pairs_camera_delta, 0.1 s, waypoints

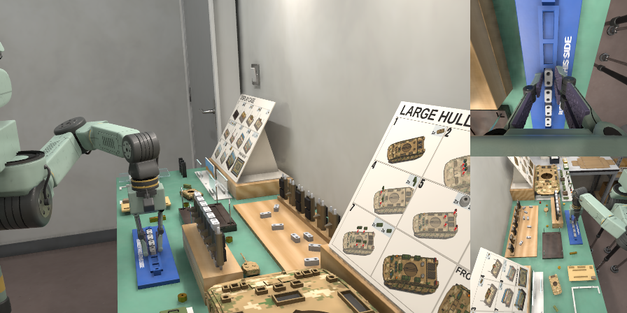R -203 217 1101, 7 97 22, -97 12 -23, 22. Base. Camera 1275, -6 -97 -22

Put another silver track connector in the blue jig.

position x=-2 y=-37 z=-9 rotation rx=+0.3 ry=+0.1 rz=+0.6 | base forward=+0 left=+0 turn_left=+0.0
